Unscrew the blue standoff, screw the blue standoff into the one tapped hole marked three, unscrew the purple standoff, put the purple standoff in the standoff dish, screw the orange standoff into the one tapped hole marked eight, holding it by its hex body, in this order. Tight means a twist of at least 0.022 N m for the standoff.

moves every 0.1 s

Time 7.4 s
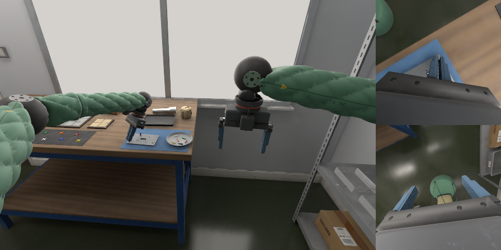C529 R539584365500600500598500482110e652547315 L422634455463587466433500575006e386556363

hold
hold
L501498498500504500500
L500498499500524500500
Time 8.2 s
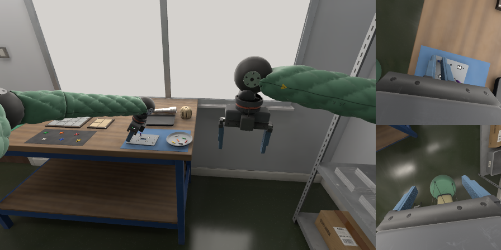C529 R539584365500600500598500482110e652547315 L422634456450586507515500599013e375548357

L501498501500559499500
L501499500500560499500e463499476
L501499500500557500500
L502498499500554500500e467505475
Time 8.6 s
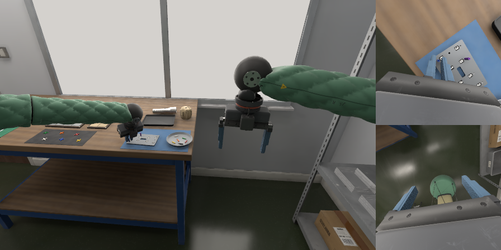C529 R539584366500600500598500482110e653547315 L423634456469587540580501561013e358546345

L502498499500552499500
L502498500500546499500e480504483
L500499500500540499500e487500488
L501497500500536499500
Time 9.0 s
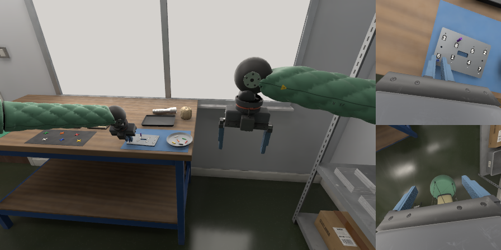C529 R539584366500600500598500482110e653548315 L424634457502587550600500496013e346547335

L501498499500535500500
L501498499500534500500e497510498
L501498498500533499500
L501498498500533499500
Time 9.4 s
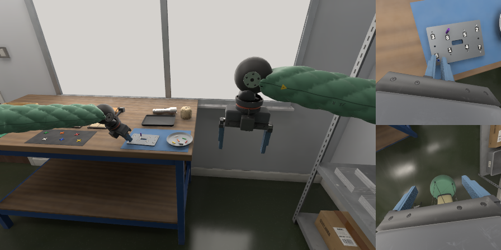C529 R539584366500600500598500482110e653548315 L424634456529587541582500443013e342550331

L501498498500534500500e506516508
L502498498500534500500
L502498498500534500500
L502499498500535500500e517518518
